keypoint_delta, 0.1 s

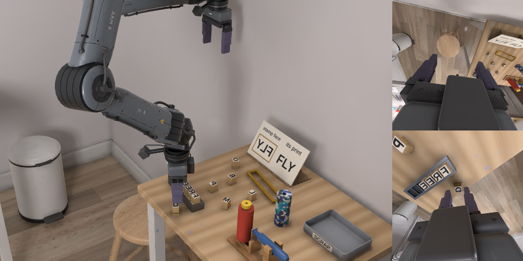R -41 924 1203, 0 100 0, 8 0 -100, 31. L 74 668 1672, 0 100 0, 55 0 -83, 94. Base. Camera 1789, 1 51 86, 100 -1 0

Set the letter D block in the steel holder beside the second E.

R500508499503499500498499500 L500500500501500500501500500 B500500500
